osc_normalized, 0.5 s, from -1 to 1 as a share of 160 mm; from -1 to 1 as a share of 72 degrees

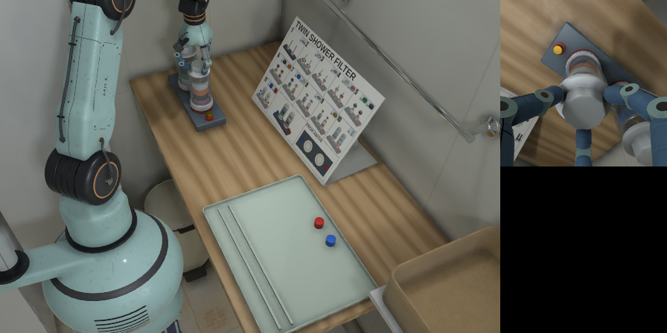R 377 -351 1038, 0 0 -100, 97 25 0, 48, tips 0 -32 146, 28 17 146, -28 16 146. Base. Camera -811 -107 1950, 63 -22 -75, -32 -95 1

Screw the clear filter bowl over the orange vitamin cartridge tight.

[0.003, -0.002, 0.000, -0.001, -0.001, 0.821, 0.32, 0.000, 0.000, 0.000, 0.000, 0.000, 0.000, 0.000, 0.000, 0.000, 0.000, 0.000, 0.000]
